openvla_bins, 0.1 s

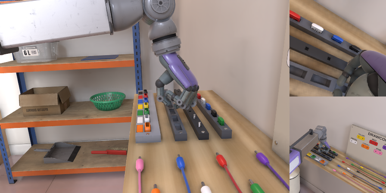R 61 30 541, -34 88 34, 90 40 -14, 0, tips 17 37 104, 19 58 103, 7 36 87, -8 31 78, -19 32 71. Base. Camera 212, -5 -96 -28

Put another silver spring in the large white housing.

138 130 124 128 140 132 0 128 128 128 128 128 128 128 128 128 128 128 128 128 128 128 128 128 128
